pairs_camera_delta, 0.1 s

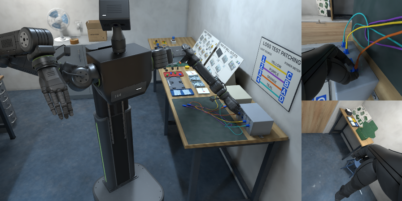R -257 16 662, 1 85 52, 57 42 -70, 81, tips 13 -10 103, 18 89 104, 3 90 105, -11 90 102, -24 88 86. L 532 75 1377, 70 58 41, -8 -50 86, 3, tips 12 -31 104, 13 -54 106, 6 -38 52, -9 -36 47, -18 -35 43. Base. Camera 836, -1 -86 -52

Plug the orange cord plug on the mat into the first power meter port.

R: position x=+0 y=+0 z=+0 rotation rx=+0.0 ry=+0.0 rz=+0.0 | L: position x=-10 y=-15 z=-11 rotation rx=+0.0 ry=+2.5 rz=+1.6 grip=+10 thumb thumb_x=+0 thumb_y=+9 thumb_z=+1 index index_x=+0 index_y=-6 index_z=-1 middle middle_x=+0 middle_y=+0 middle_z=+2 ring ring_x=+0 ring_y=+1 ring_z=+1 little little_x=+0 little_y=+1 little_z=+3 | base forward=+0 left=+0 turn_left=+0.0
